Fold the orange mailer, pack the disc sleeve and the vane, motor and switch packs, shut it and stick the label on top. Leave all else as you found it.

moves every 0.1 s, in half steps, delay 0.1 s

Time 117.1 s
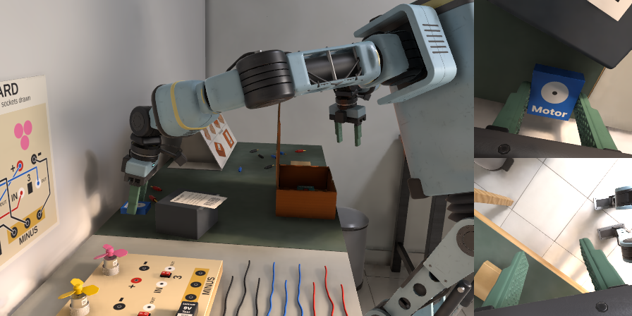C515 R594587618515598514567500426060e644529659 L439602502479598501492500400049e513521465

L506480515504510495500
L513458530505522491500
L529450552506532489500
L548454571506536487500
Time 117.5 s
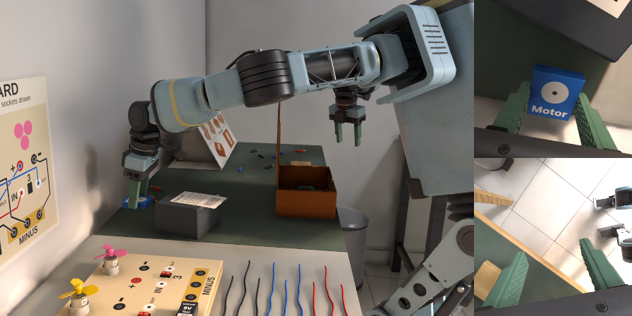C515 R594587618515598514567500426060e644529659 L441598505483598505484502401049e513520465

L561460582505538491500
L567466582506536496500
L574472580504536499500e502486494
L575476576503534503500
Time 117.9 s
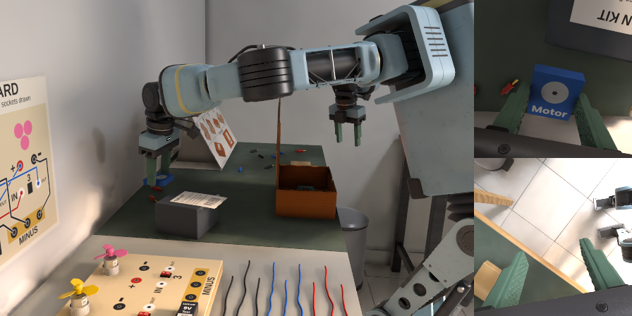C515 R594587618516598514567500426060e644529659 L454589524492599513455508411049e513518464

L578480575503532505500
L581484574500532506500
L580486569499532508500
L579486567499532510500
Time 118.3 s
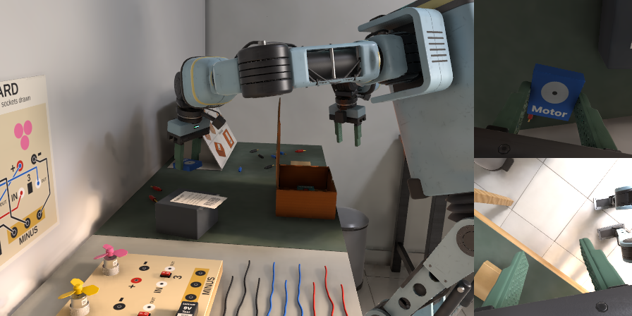C515 R594587618516598514567500426060e644529659 L469585538491598516437507423049e512517465

L567490557497526509500
L552492545497518508500
L530496525
hold
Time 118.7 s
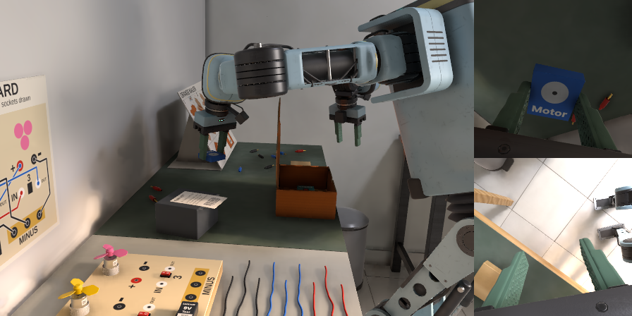C515 R594587618515598514567500426060e644529659 L484583551487598516423500437049e511518469

L500500500500500500500
hold
hold
hold
B498499506
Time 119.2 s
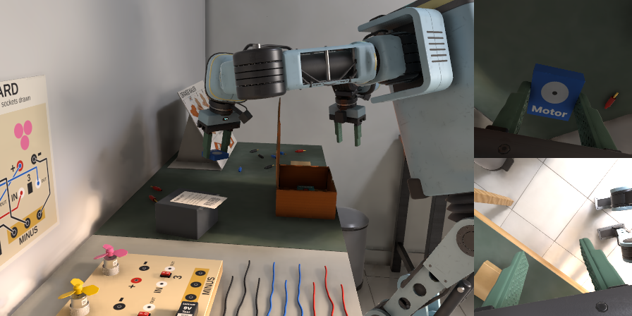C515 R594587618515598514567500426060e644529659 L485582552487598516422500437049e510519470

B495498517
B491496529
B487495540
B484493551
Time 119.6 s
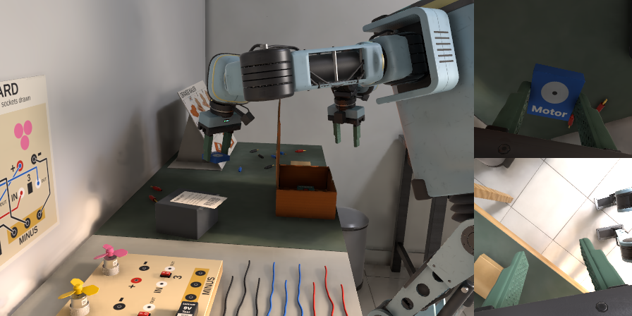C515 R591587614515598515572500430060e638529658 L486583541486598515426500433049e519519458

B482492560
B480490568
B478490572
B477489576
